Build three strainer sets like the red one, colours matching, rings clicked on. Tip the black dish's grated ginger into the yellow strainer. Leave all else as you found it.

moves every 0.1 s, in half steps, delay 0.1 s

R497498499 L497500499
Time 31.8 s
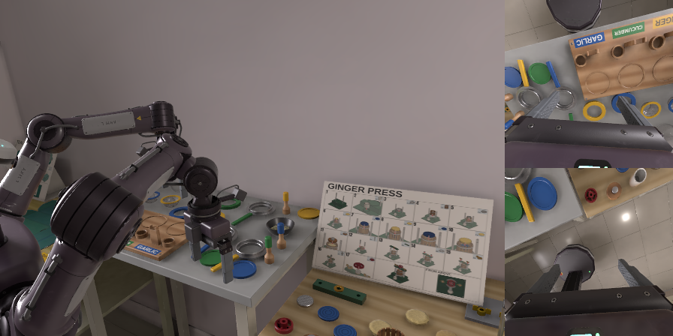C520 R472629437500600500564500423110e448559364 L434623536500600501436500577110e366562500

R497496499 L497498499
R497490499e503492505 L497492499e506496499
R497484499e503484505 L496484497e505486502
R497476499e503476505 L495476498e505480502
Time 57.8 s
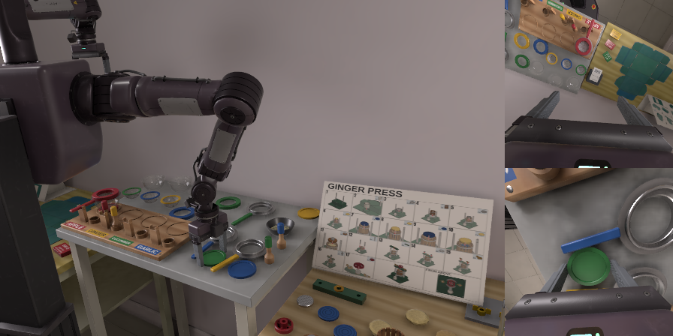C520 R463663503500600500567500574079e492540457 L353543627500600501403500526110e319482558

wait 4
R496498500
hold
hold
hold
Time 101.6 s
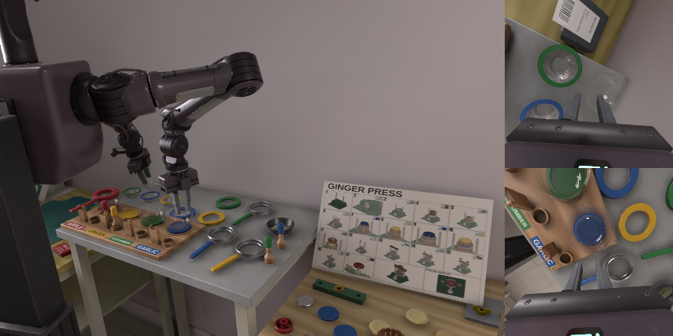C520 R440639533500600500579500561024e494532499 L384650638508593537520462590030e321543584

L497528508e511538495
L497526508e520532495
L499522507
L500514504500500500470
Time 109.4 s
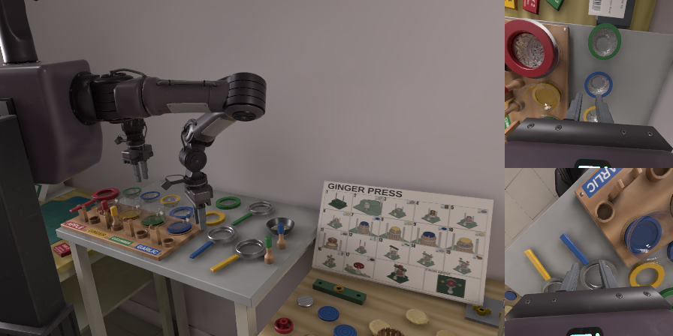C520 R454647522500600500455500589037e495542471 L388638609501600500553500584024e325537583

R508512489502464499500
R505512491502464499500
R505512491499464498500
R505514493499464498500
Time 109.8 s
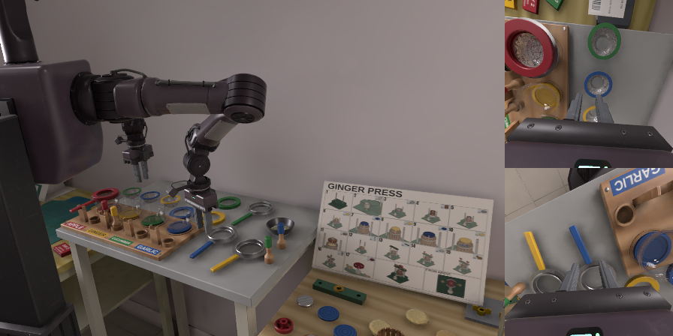C520 R457650520500600500432500574037e495542468 L388638609500600500553499584024e325537583

R506514495500466500500
R503514496500472500500
R500514496500478500500
R498508496500488500500
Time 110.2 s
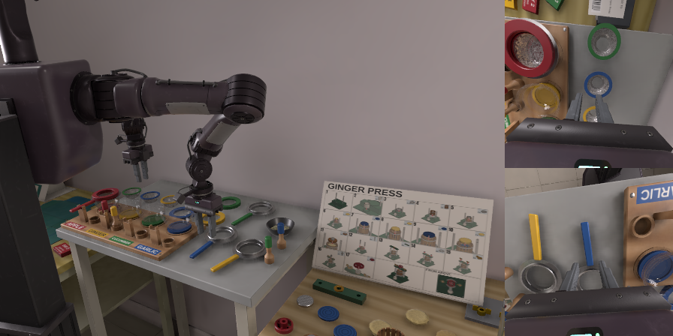C520 R458653519501600500416501554037e495542469 L388638610501600500553499585024e325537583

hold
hold
R495510498
R493522499500504500500
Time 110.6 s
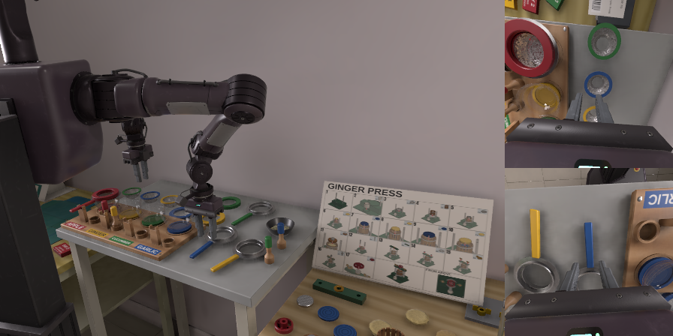C520 R459654519500600500413500550037e495543469 L388638609501600500553499584024e325537583

R496528500e503512519
R497528499502504499500
R496522497
R497514499500502500469
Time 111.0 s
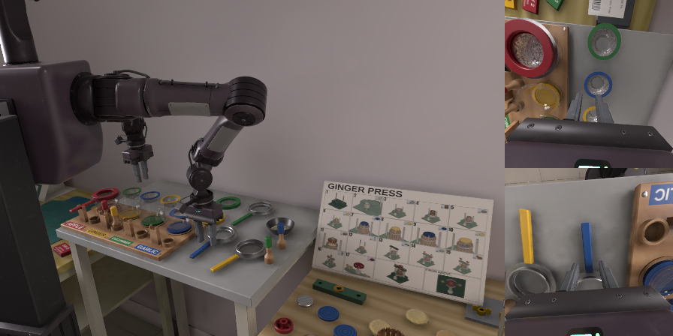C520 R458660519501600500414501552037e495545473 L388639610501600500553499584024e325537583

hold
R497502499
hold
hold
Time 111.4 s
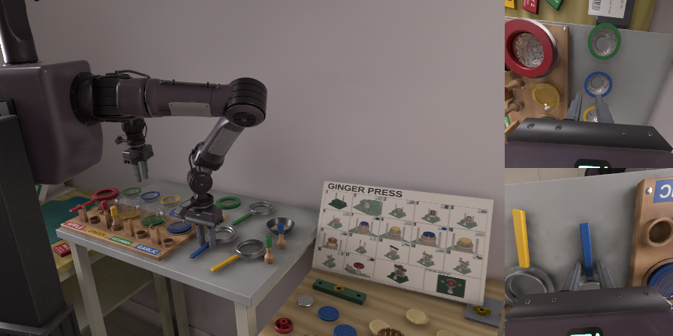C520 R458663519500600500415500553022e496545475 L388638610501600500553499585024e325537583

hold
hold
hold
R499484498
R497464499
